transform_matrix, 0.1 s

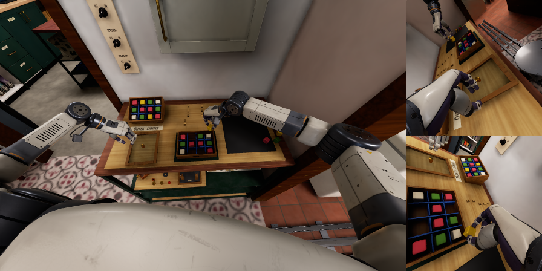R 566 66 107, 0 0 -100, 49 87 0, 11, tips 15 29 125, 15 65 126, 6 44 68, -9 41 61, -21 40 55. L 412 459 70, 0 0 -100, -32 95 0, 25, tips 14 -27 124, 24 -67 125, 7 -67 126, -10 -40 66, -21 -39 60. Base. Camera 121 14 643, 57 11 -81, 20 -98 0
right matrix: -0.871 0.492 0.000 0.566 0.492 0.871 -0.003 0.066 -0.001 -0.003 -1.000 0.107; gripper: 0.011; thumb: 0.015 0.029 0.125; index: 0.015 0.065 0.126; middle: 0.006 0.044 0.068; ring: -0.009 0.041 0.061; little: -0.021 0.040 0.055
left matrix: -0.948 -0.318 0.003 0.412 -0.318 0.948 0.000 0.459 -0.003 -0.001 -1.000 0.070; gripper: 0.025; thumb: 0.014 -0.027 0.124; index: 0.024 -0.067 0.125; middle: 0.007 -0.067 0.126; ring: -0.010 -0.040 0.066; little: -0.021 -0.039 0.060
base: 0.000 0.000 0.000

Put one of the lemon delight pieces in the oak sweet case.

right matrix: -0.945 0.326 0.000 0.535 0.326 0.945 -0.003 0.073 -0.001 -0.003 -1.000 0.107; gripper: 0.000; thumb: 0.015 0.035 0.124; index: 0.015 0.059 0.124; middle: 0.006 0.044 0.069; ring: -0.010 0.041 0.061
left matrix: -0.948 -0.318 0.003 0.412 -0.318 0.948 0.000 0.459 -0.003 0.000 -1.000 0.070; gripper: 0.026; thumb: 0.015 -0.027 0.124; index: 0.024 -0.068 0.125
